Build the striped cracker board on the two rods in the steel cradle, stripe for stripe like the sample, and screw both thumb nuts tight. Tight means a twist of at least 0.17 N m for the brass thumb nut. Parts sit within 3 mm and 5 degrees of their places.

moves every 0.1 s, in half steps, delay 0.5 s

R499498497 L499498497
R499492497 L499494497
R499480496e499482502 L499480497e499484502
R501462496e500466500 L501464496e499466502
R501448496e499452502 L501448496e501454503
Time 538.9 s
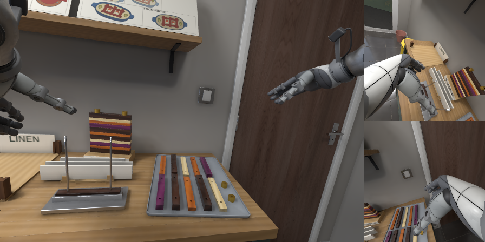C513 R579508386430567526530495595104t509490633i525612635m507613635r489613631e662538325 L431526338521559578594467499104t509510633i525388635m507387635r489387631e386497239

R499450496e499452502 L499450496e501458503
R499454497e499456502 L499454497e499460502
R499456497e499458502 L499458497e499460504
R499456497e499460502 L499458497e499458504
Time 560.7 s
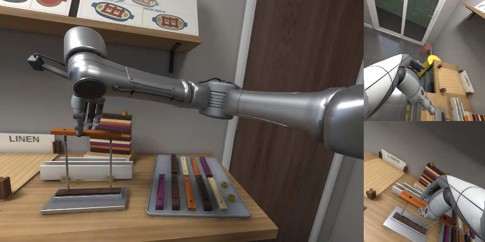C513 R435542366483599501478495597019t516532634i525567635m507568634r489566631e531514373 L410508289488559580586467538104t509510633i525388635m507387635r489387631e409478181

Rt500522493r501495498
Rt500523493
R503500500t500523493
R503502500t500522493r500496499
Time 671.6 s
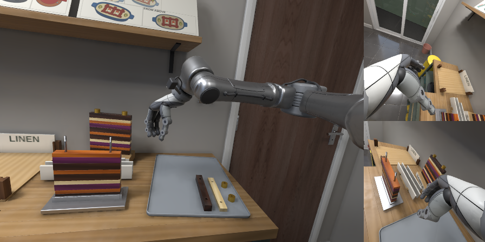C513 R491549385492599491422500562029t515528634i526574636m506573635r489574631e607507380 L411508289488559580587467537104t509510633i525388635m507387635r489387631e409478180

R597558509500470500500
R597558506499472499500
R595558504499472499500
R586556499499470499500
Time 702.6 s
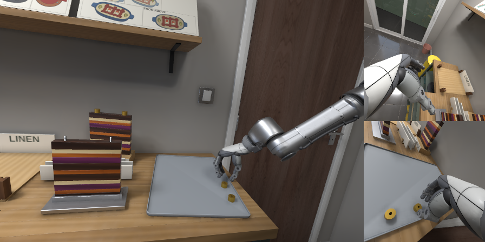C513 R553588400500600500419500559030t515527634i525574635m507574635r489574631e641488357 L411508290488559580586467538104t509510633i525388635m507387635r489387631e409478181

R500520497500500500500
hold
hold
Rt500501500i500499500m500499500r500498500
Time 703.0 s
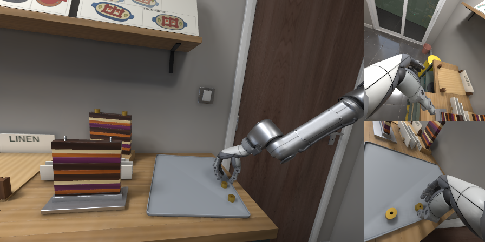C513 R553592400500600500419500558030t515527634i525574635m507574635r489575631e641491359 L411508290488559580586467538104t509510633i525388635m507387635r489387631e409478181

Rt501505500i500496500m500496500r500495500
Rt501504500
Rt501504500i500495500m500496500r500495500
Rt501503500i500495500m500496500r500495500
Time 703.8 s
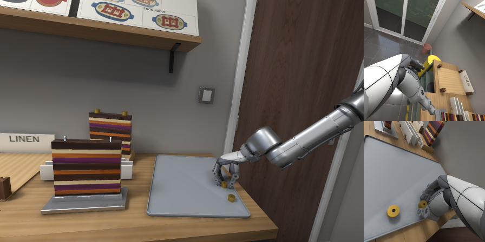C513 R553596400500600500418500558022t515531634i525570635m507570635r489570631e640493360 L411508290488559580586467538104t509510633i525388635m507387635r489387631e409478181

Rt503527489i498486494m499494496
Rt502523491i498486495m499493497
Rt501515495i499489496r500498500
Rt500514496
Rt500514495
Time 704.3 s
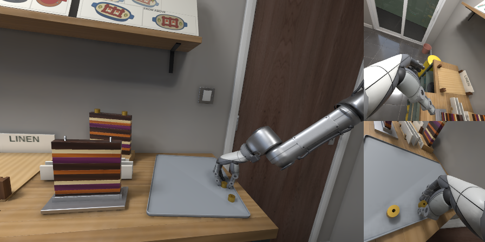C513 R553595400500600500418500558017t516534634i525566635m507568635r489564631e640493360 L411508290488559580586467538104t509510633i525388635m507387635r489387631e409478181

Rt500514496i498490497
R501492499t500514496
R501466499t500514496m501493498
R500432497t500515495i498491497
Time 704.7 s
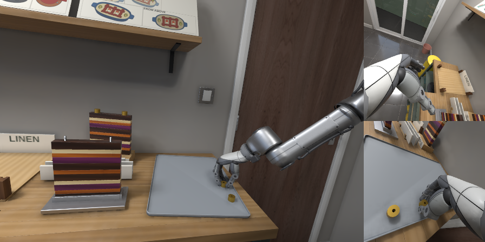C513 R553596400500600500418500558014t516537633i525566635m506569635r489563631e640493360 L411508290488559580586467538104t509510633i525388635m507387635r489387631e409478181

R496404496t500514496i499492498
R485392492t500514496
R457402483t500513496i499492498
R428420473t500512496i498493497m500494497
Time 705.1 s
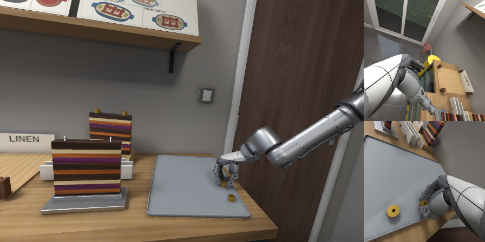C513 R553595400500600500419500558015t516535634i525565635m506568635r489562631e641492359 L411508290488559580586467538104t509510633i525388635m507387635r489387631e409478181

R406438470t500513496
R396450469t500514495i498492497
R393458466t500517494i499491497m500493497e444554563
R393460466t500519494i498490497
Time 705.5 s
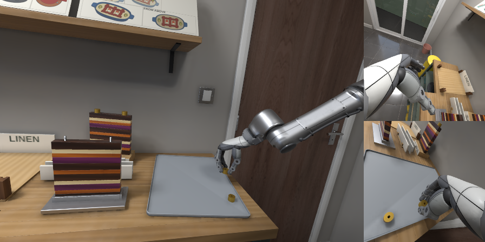C513 R551575400500600500419500558015t516535634i525565635m507568635r489562631e642482354 L411508289488559580587467538104t509510633i525388635m507387635r489387631e409477181

R393460466501504501500t500520493i498489496m500492497
R393464466500512500500t500520493i498488496
R393464466500516500500t500519493
R390462467501516501500t500519494i498489496
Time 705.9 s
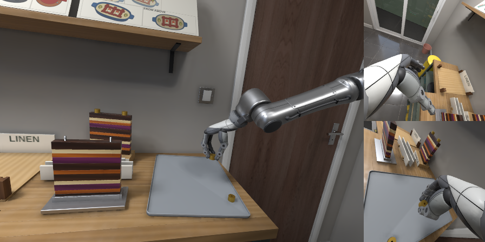C513 R531564394500600500419500558015t516535634i525565635m506568635r489562631e635490363 L410508290488559580586467538104t509510633i525388635m507387635r489387631e409478181

R392462465501516501500t500518494e369528544
R393462466501516501500t500518494
R395462465501516501500t500517494i498490497
R395462465500516500500t500517494
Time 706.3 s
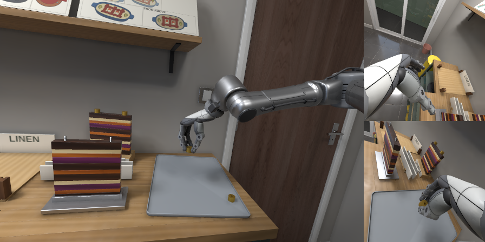C513 R509556388500600500422501562014t516536633i525565635m507568635r489562631e616501376 L411508290488559580586467538104t509510633i525388635m507387635r489387631e409477181

R393464466500516500500t499517495
R393464466501516501500t499516495
R393466466503514500500t499516495e366486482
R393470466501514501500t499516495i499491497m500493497e371482473
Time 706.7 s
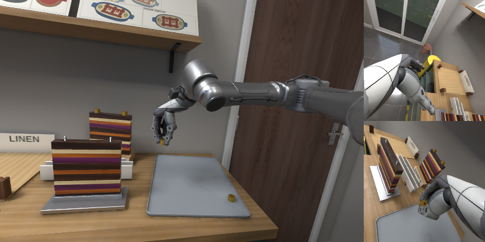C513 R489550382500600500429500570015t516536634i525565635m507568635r489562631e596505383 L410508290488559580586467538104t509510633i525388635m507387635r489387631e409477181

R392476468501516501500t499515495
R392482468501518501500t499515495i499492497
R390490467501518501500t499514495
R395498468501516501500t499514495
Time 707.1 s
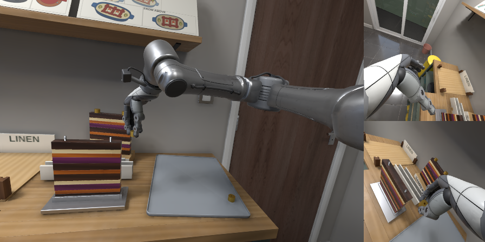C513 R464541375500600499439501579015t516535634i525565635m507568635r489562631e560504383 L410508290488559580586467538104t509510633i525388635m507387635r489387631e409477181

R422512476503512503500t499515495
R454520486502508504500t499517495i498491497
R481520497t499518494m500492497
R493512502500502503500t499515495i498492497m500493497
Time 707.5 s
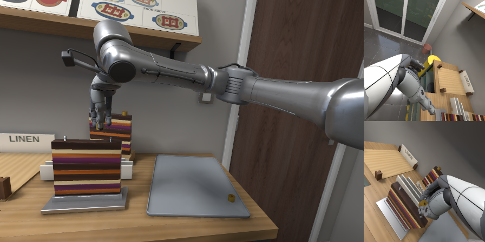C513 R441537368501600500449501586015t516535634i526565635m507568635r489562631e534502374 L410508289488559580586467538104t509510633i525388635m507387635r489387631e409477181

R499506501t498511497i498494498m500494498
R499504499t498511497
Rt498511497
Rt498512496i499494498
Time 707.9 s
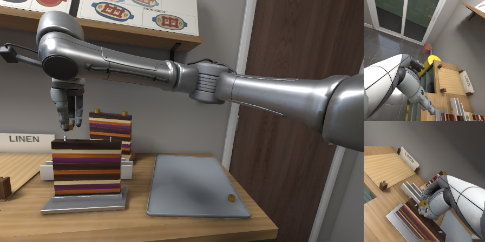C513 R425540363501600500456500590015t516535634i525565635m507568635r489562631e522504367 L410508289488559580586467538104t509510633i525388635m507387635r489387631e409477181

R503498500t498512496
Rt498512496
Rt498512497
Rt498512497
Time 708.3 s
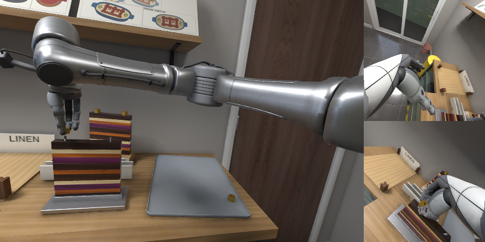C513 R424541363500600500456500590016t516535634i525565635m507568635r489562631e521504366 L410508289488559580586467538104t509510633i525388635m507387635r489387631e409477180

Rt498513496
Rt498513496
R506498500t498512496
R507498501t498511497
